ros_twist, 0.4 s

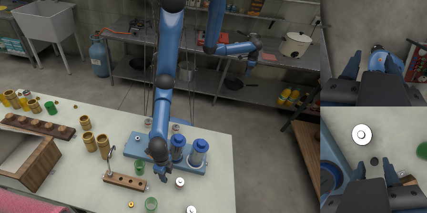R 424 -563 62, 25 7 -97, 26 -96 0, 42. L 341 451 151, 8 4 -100, 43 -90 0, 56. Base. Camera 636 -900 925, -46 54 -70, 72 69 6

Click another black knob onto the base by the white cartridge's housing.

right_twist: {linear: {x: -0.001, y: 0.000, z: -0.031}, angular: {x: 0.00, y: 0.00, z: 0.00}}
right_gripper: {position: 0.042}
left_twist: {linear: {x: 0.000, y: 0.000, z: 0.000}, angular: {x: 0.00, y: 0.00, z: 0.00}}
left_gripper: {position: 0.056}
cmd_vel: {linear: {x: 0.000, y: 0.000}, angular: {z: 0.000}}
